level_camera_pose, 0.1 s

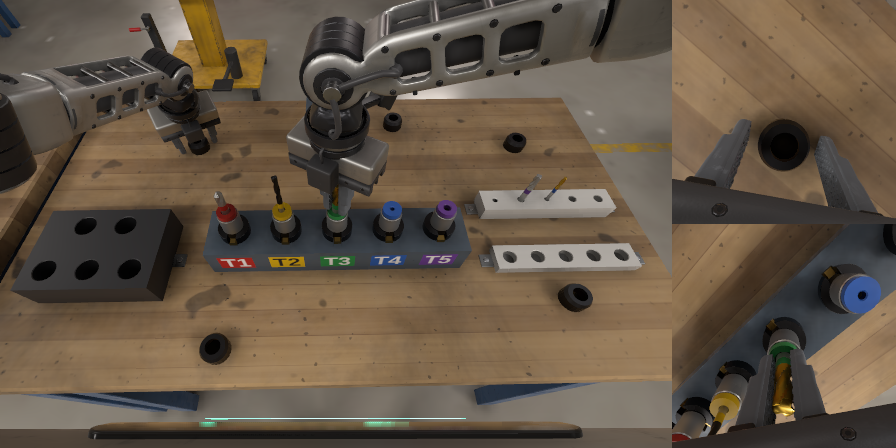R 1 381 283, 0 100 0, 88 0 -48, 14. L -298 499 532, -17 94 30, 87 0 50, 58. Base. Head 0 57. Camera 517, 0 84 54, 100 0 0
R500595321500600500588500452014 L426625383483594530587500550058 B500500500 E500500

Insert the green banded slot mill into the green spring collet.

R501596321500600500588500452026 L426625383483594530587500550018
